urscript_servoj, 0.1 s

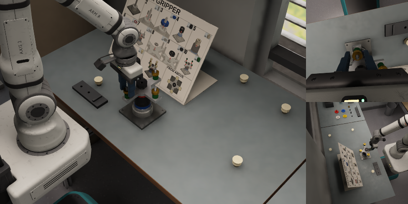R joints 21 -2 142 0 40 166, 330 -103 155, -1 0 -100, 13 99 0, 34. Torso joints 517. Base. Camera -301 -833 1068, 50 49 -71, 70 -72 0
servoj([0.3633, -0.0336, 2.4789, 0.0020, 0.7045, 2.9044])
rq_move(176)
set_torso([0.517])
set_base([0.000, 0.000, 0.0000])

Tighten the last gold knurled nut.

servoj([0.3619, -0.0330, 2.4781, -0.0019, 0.7057, 2.9079])
rq_move(163)
set_base([0.000, 0.000, -0.0001])
